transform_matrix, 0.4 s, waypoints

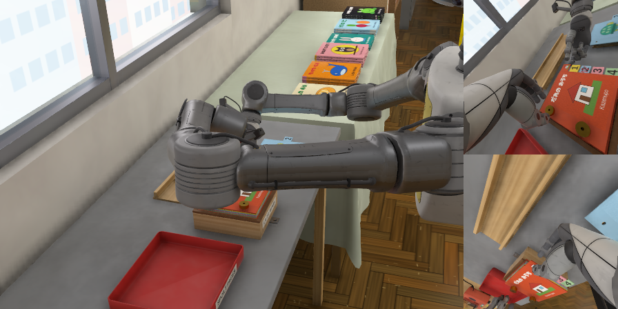R 624 -165 69, 0 99 -17, 0 -17 -99, 10, tips 15 32 134, 16 69 135, 7 47 81, -11 43 71. L 604 19 119, 1 0 -100, -81 59 -1, 33, tips 15 -26 134, 25 -75 135, 6 -75 136, -11 -44 72. Base. Camera 139 1069 816, 32 -82 -47, -94 -34 -5
right matrix: 1.000 0.001 0.000 0.624 0.001 -0.172 0.985 -0.165 0.001 -0.985 -0.172 0.069; gripper: 0.010; thumb: 0.015 0.032 0.134; index: 0.016 0.069 0.135; middle: 0.007 0.047 0.081; ring: -0.011 0.043 0.071
left matrix: -0.586 -0.810 0.006 0.604 -0.810 0.586 -0.002 0.019 -0.002 -0.006 -1.000 0.119; gripper: 0.033; thumb: 0.015 -0.026 0.134; index: 0.025 -0.075 0.135; middle: 0.006 -0.075 0.136; ring: -0.011 -0.044 0.072
base: 0.000 0.000 0.000

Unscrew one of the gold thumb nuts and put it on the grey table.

right matrix: 1.000 -0.003 -0.003 0.625 0.002 -0.044 0.999 -0.137 -0.003 -0.999 -0.044 0.069; gripper: 0.002; thumb: 0.016 0.038 0.134; index: 0.016 0.065 0.135; middle: 0.007 0.048 0.080; ring: -0.011 0.044 0.072
left matrix: -0.587 -0.810 -0.005 0.605 -0.810 0.587 0.004 0.018 0.000 0.006 -1.000 0.086; thumb: 0.015 -0.027 0.135; index: 0.025 -0.075 0.136; middle: 0.006 -0.074 0.135; ring: -0.011 -0.043 0.071
